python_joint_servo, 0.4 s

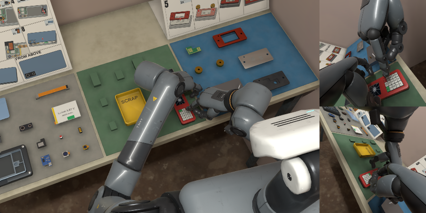R joints 1 25 -38 135 14 -82 13, 421 -56 57, 0 0 -100, 80 60 0, 0, tips 36 77 94, 29 106 124, 6 40 65, -13 38 59. L joints 20 14 -30 107 42 -81 -26, 510 -3 29, 1 0 -100, -32 95 0, 33, tips 18 -12 111, 27 -81 112, 6 -44 75, -13 -40 67. Torso joints 690. Base. Camera -57 234 1087, 46 -14 -88, -24 -97 2
right.servo_j([0.010, 0.435, -0.657, 2.352, 0.241, -1.423, 0.225])
right.gripper.move(0.000)
right.move_thumb(0.036, 0.077, 0.094)
right.move_index(0.029, 0.106, 0.124)
right.move_middle(0.006, 0.040, 0.065)
right.move_ring(-0.013, 0.038, 0.059)
left.servo_j([0.354, 0.253, -0.531, 1.863, 0.726, -1.414, -0.462])
left.gripper.move(0.033)
left.move_thumb(0.018, -0.012, 0.111)
left.move_index(0.027, -0.081, 0.112)
left.move_middle(0.006, -0.044, 0.075)
left.move_ring(-0.013, -0.040, 0.067)
torso.move(0.690)
base.move(0.000, 0.000, 0.000)

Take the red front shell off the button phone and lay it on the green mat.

right.servo_j([-0.002, 0.437, -0.663, 2.339, 0.233, -1.401, 0.223])
right.move_thumb(0.035, 0.077, 0.094)
right.move_index(0.029, 0.110, 0.121)
right.move_middle(0.006, 0.040, 0.064)
left.servo_j([0.346, 0.257, -0.531, 1.867, 0.725, -1.412, -0.465])
left.move_thumb(0.017, -0.012, 0.111)
left.move_index(0.027, -0.080, 0.113)
left.move_middle(0.006, -0.044, 0.074)
